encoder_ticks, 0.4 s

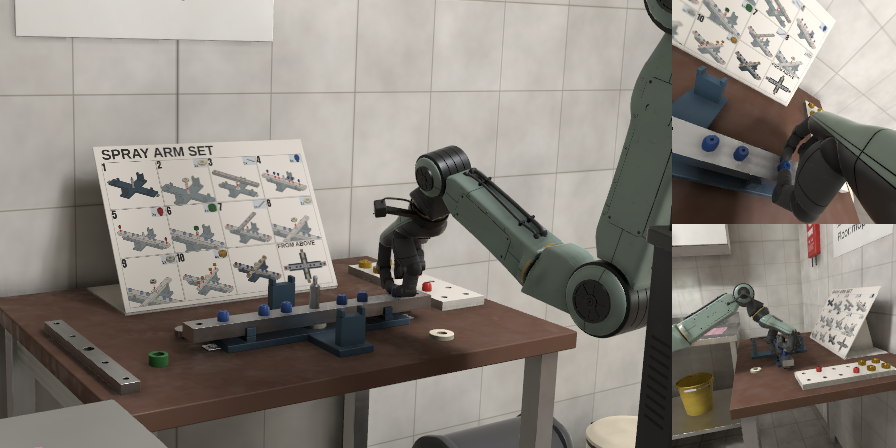R joints -30 7 110 -15 -83 22, 557 235 42, 0 0 -100, 100 9 0, 3, tips 21 40 128, 27 70 131, 8 54 75, -14 52 68. Torso joints 679. Base. Camera -1057 664 487, 96 -19 -19, -19 -98 3
1709,2133,3304,1882,1098,2295,3,21,40,128,27,70,131,8,54,75,-14,52,68,679,0,0,2048

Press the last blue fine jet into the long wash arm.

1710,2132,3303,1882,1098,2296,2,20,39,128,27,70,131,8,54,76,-13,52,68,679,0,0,2048
